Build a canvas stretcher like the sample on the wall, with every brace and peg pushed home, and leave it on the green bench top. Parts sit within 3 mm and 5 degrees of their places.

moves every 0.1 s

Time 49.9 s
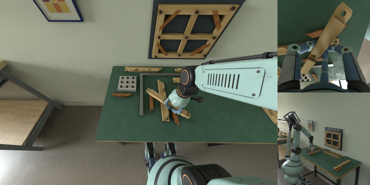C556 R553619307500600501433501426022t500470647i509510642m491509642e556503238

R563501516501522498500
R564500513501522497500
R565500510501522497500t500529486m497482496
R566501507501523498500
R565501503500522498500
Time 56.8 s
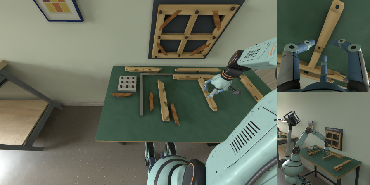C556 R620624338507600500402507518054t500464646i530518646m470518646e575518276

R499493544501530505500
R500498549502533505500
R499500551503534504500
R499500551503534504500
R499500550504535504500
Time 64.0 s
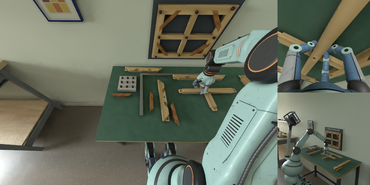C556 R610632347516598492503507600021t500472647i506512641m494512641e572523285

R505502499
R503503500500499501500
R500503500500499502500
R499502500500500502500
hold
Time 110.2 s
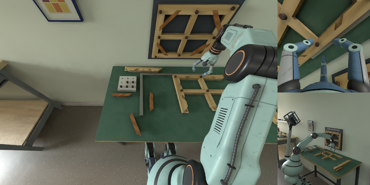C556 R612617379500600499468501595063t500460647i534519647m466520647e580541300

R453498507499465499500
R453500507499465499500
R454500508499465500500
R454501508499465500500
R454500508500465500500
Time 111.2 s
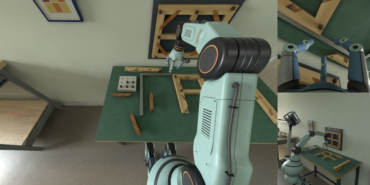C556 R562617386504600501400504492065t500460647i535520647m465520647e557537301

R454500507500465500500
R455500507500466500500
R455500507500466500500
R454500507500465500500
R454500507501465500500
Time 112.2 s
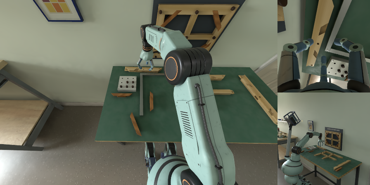C556 R514622393501600506481506402065t500460647i535520647m465520647e537547307

R484517503501483500500
R492510501501491501500
hold
R501500500500500500500
hold
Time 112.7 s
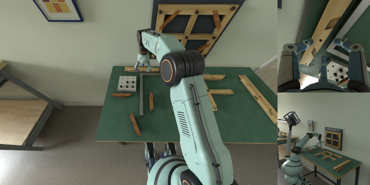C556 R510626394500600507497507400065t500460647i535520647m465520647e535550308

hold
R501504506500501500500
R501508511
R501511509
R501512505
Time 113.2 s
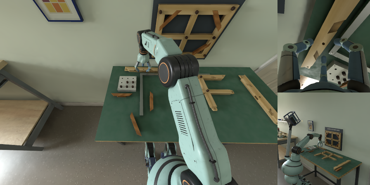C556 R510629397500600507496507400065t500460647i535520647m465520647e535555311

R500512502
R500512501t500507500i495497500m505497500
Rt500502499i498499499m502499499
R500502500t500506498i493496498m507496498
Rt500501500i496497500m504497500
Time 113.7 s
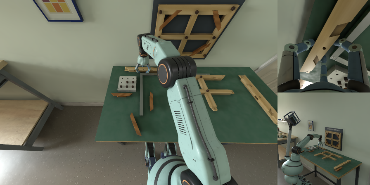C556 R510634398500600507496507400057t500464646i531518646m468518646e535557312

Rt500499501i497498501
Ri497498501m503498501
Ri496497500m504497500
Rt500504499i497498499m502498499
Rt500508497i493495497m507496497
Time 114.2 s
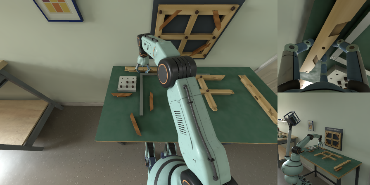C556 R510634398500600507496507400051t500463647i526516647m473516646e535557312

Rt500513496i488493495m511493495
R500497500t500513496i488492495m512492495
R500485500t500513497
R501473500500501500500
R506469498500503500500i496493498m505493498
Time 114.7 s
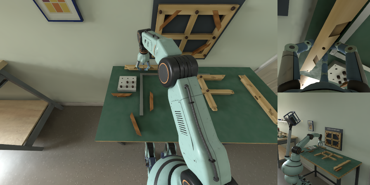C556 R511626398500600507495507400040t500464646i518515644m481515644e535555311

R514472496500505500500
R532480490500509500500
R548490485500513500500
R559495481500515500500
R563498480499516500500
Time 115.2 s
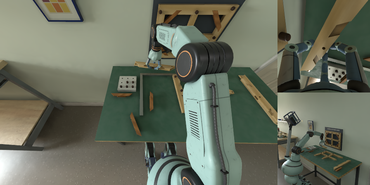C556 R533619391501600507474507404040t500464647i518515644m482515644e545541304

R562499481499516500500
R561499481500516500500
R562499480500516500500i496492498m503492498
R563499480500515499500
R563500480499516499500
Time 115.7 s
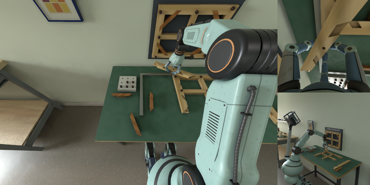C556 R567619380503600507447507416040t500464647i518515644m481515644e558530295

R562499481499516499500
R563499481500516500500
R562499480500516500500
R562500480500516499500i497491497m503492498
R563500480499516499500
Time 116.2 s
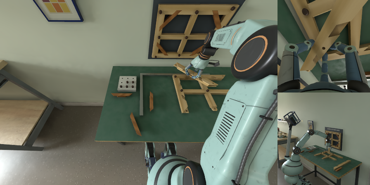C556 R601619370504600505424507436040t500464647i518515644m481515644e570527290

R563500480499516499500
R562500481500516499500
R562500481500516499500
R562500480500516499500
R563500480500516499500
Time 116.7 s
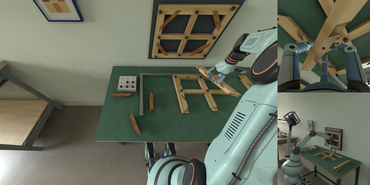C556 R635619359506600503408507461040t500464647i518514644m481515644e584530289

R563500480500516500500
R562500480500516500500
R562501480500516499500
R561504481500516499500i498491497m502491498
R557507482500515499500
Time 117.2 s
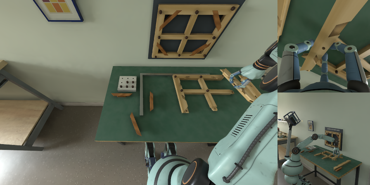C556 R669620349506600501401506490040t500464647i518514644m481515644e602541289

R544511486500512499500
R529511490500508499500
R514507495i496494497m505494497
hold
hold
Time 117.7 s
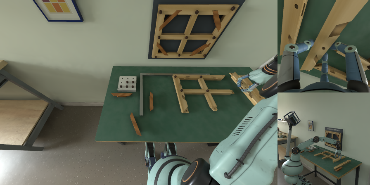C556 R679624346507600500400507500039t500464647i517515643m482515644e611550289

hold
hold
R498507500500501498500
R497513500499501496500
R497516500499501496500
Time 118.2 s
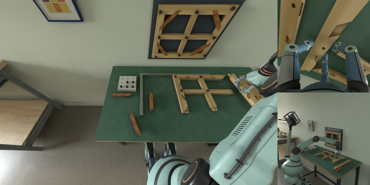C556 R679627346510599500401510501039t500464647i517515643m482515644e610549289

R499516500
R500514500
R499512500i496494498m504494498
R496507500t500509498i501497500m500497500
R492502500t500502499i509502502m491501502
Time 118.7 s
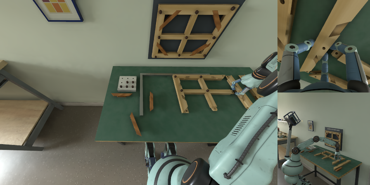C556 R677634346511599500401511501040t500464647i518516644m482516644e609549290

R488500500t500497500i515505503m485505503
R485499501i515505503m485505503
R483499501t500497500i513503502m487503502
R483500501i505501500m495501500
R484500500i501499500
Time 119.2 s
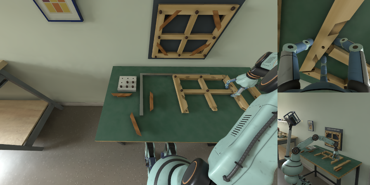C556 R669634346512599500401512501065t500460647i535520647m465520647e604543289

R486500500m501499500
R491500500t500501500
hold
Rm501500500
Rt500502500
Rt500500499i502501500m499501500
R501500500
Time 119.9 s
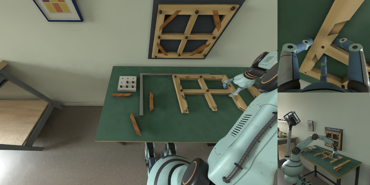C556 R666634346511599499401511501064t500459647i534520647m466520647e602541289

R502498500
R502486500
R499475500
R492472500500503500500t500500501
R482475501500506501500t500505501i494497500m506497500
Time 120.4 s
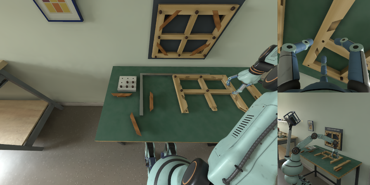C556 R664624346511599499401511504065t500459646i535520647m465520647e600538288

R464484502500510501500t500511501i489494500m511494500
R447492503500514501500t500512500i489494500m511494500
R438496503500516501500t500513500i489494500m511493500
R437498503500516502500t500505499i497498499m502498499
R436500503500516502500t500505498i493496497m507496497
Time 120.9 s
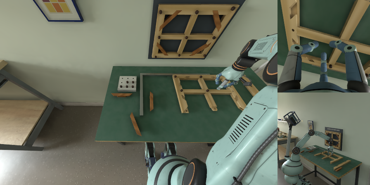C556 R635620347509600497405510530035t500475646i522513646m478513647e584526284

R436500504501516502500t500505500i495497500m505497500
R435500504501517502500t500504501i497498501m503498501
R435500503500517502500t500503501i498499501m502499501
R436500503500516502500t500503499i495497498m505497498
R436500503501516502500t500501500i499499500m501500500
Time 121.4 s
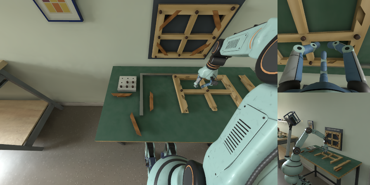C556 R600620348507600496419508558022t500481646i516510646m484509646e569519280

R437500503501516502500
R435500503501516502500
R435500504501516502500
R435500504501516502500
R436500504501516502500
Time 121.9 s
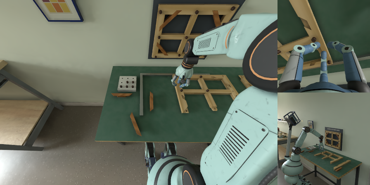C556 R565620349504600497440505580024t500480647i517510647m483510647e559516277

R435500503501517502500
R436500503501516502500
R435501503501516502500
R435501503501516502500
R434500503502517502500
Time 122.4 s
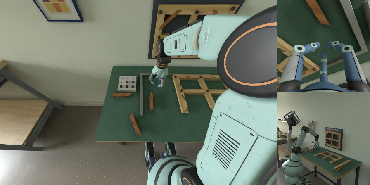C556 R530620350502600498467503594024t500480647i517510647m483510647e549517278

R435500503502517501500
R436501504501516501500
R438504503501515502500
R440507503501515502500
R454508502501511501500
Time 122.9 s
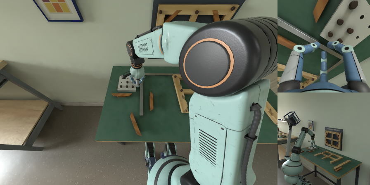C556 R498622351501600499495501600024t500480647i517510647m483510647e537522283

R469509502501507501500
R485506501501504501500
hold
hold
hold
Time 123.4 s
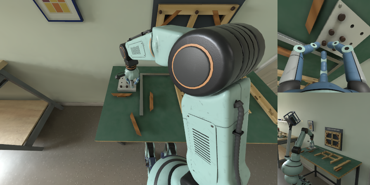C556 R492624352500600500500500600024t500480647i517510647m483510647e533525285

R499506501
R499512500
R499513500
R500510500t500505500i496498500m504497500
R500506500
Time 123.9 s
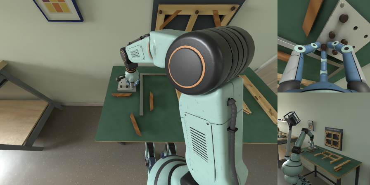C556 R491629352500600500500500600020t500483647i516509647m484509647e532526287

Rt500506500i495498500m505497500
Rt500504500i495497500m504498500
Rt500505498i494496497m506497497
Rt500509495i488493493m512493493
R500499500t500511494i486492491m514492491
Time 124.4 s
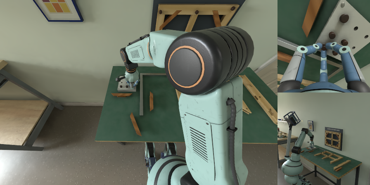C556 R491629352500600500500500600011t500487646i512507646m488507646e532526287

R500487500t500509495i488493493m512493493
R501475500t500510495i487492492m513493492
R508471501t500511494i486492491m514492491
R517475504i486491491
R535484508t500512494
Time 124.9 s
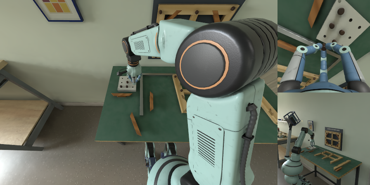C556 R497617353500600500500500600011t500487646i512507646m489506646e535522283

R552492511
R562496513
R563499513
R562500513
R562501513
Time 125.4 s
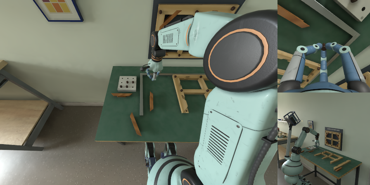C556 R530616360499600500500500600011t500487646i512507646m489506646e547520282

R563500513
R563500513
R564500513
R563501513
R563500514
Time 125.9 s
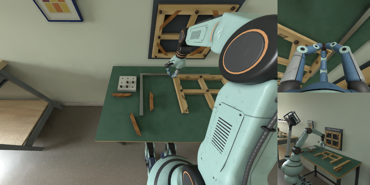C556 R564616367499600500500500600011t500487646i512507646m489506646e558522286

R562500513
R562500513
R563501513
R564501513
R563501513
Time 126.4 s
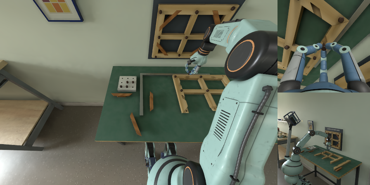C556 R598616375499600500500500600011t500487646i512507646m489506646e571531294

R563501513
R562501512500500499500
R561503512
R557505512
R544508509
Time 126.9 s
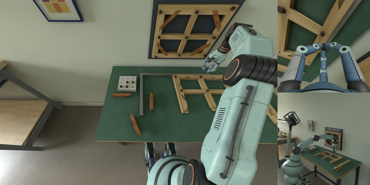C556 R630617382499600500500500600011t500487646i512507646m489506646e589551304

R530509506
R514505504
hold
hold
hold
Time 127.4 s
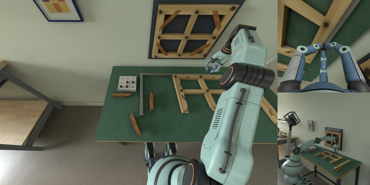C556 R636619383500600500500500600011t500487646i512507646m489506646e595561307

hold
R500500500
B500496500
B499490500
B499483500
B499476500
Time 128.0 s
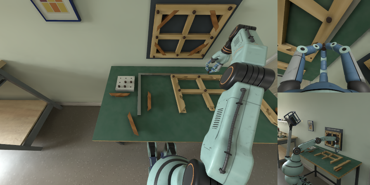C556 R636619383500600500500500600011t500487646i512507646m489506646e594561307

B499471500
B499468500
B499467500
B499467500
B499469500
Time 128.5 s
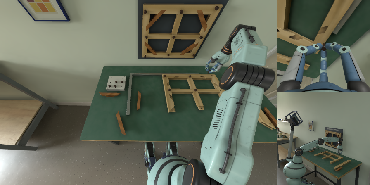C556 R636619383500600500500500600011t500487646i512507646m489506646e593561307

B499471500
B499476500
B499481500
B500488500
Ri486490491m513493493
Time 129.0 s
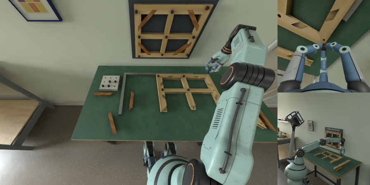C556 R635619383500600500500500600011t500487646i512507646m489506646e594561307

hold
hold
hold
hold
hold
hold
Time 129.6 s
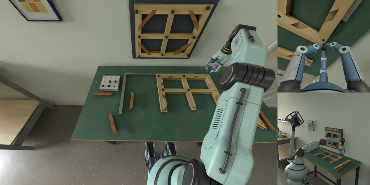C556 R636619383500600500500500600011t500487646i512507646m489506646e595561307

R499508499
R499517498
R499519499
R500516500
R500513500
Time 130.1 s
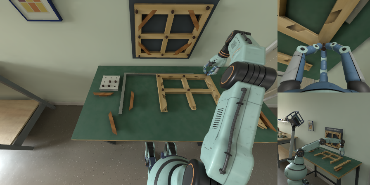C556 R635626383500600500500500600011t500487646i512507646m489506646e594560306

R500512499t500509495i489493493m510494494
Rt500503498i496497498m504498498
Rt500499500i501500500m499501500
R500499500t500497500i503501500m497502500
R500496500t500495500i504502500m496502500
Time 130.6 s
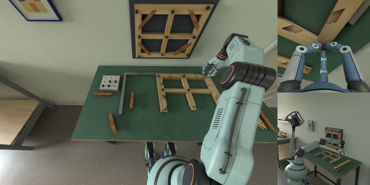C556 R635629382500600500500500600015t500485646i514508646m487507646e594560306

R500486500t500491500i508505500m492504500
R498476500t500496500i503502500m497502500
R490474499t500499500
R478478497
R460485494
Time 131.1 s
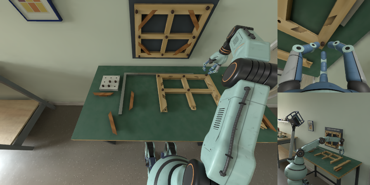C556 R631619382500600500500500600025t500479646i518510646m482510646e591553305

R445492492m500500501
R438497491
R436499491
R437499491
R436499491
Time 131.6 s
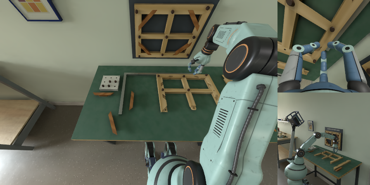C556 R598617377500600501500499600025t500480646i518510646m482510647e573533296

R437499491
R437500491
R437500491
R437500491
R437500490
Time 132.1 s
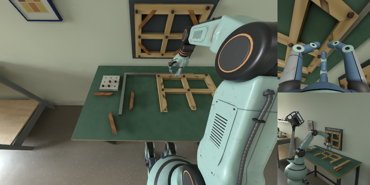C556 R564617371501600500500500600025t500480646i518510646m482510647e559525290

R437500491
R437499491
R437500491
R436500490
R436500490
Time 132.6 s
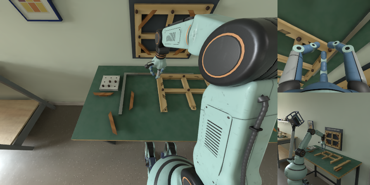C556 R530617366501600500500500600025t500480646i518510646m482510647e547523287

R436500491
R436500491
R436500491
R438500491
R437501490
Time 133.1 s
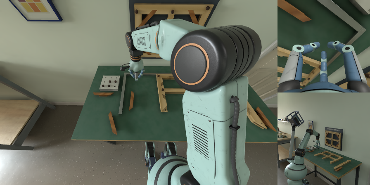C556 R495616360501600500500500600025t500480646i518510646m482510647e533527288

R436501490
R437500490
R438501491
R439507491
R443513491
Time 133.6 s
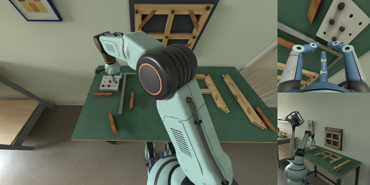C556 R461618355501600500500500600025t500480646i518510646m482510647e516538291

R458517494
R474517496
R489510498
hold
hold
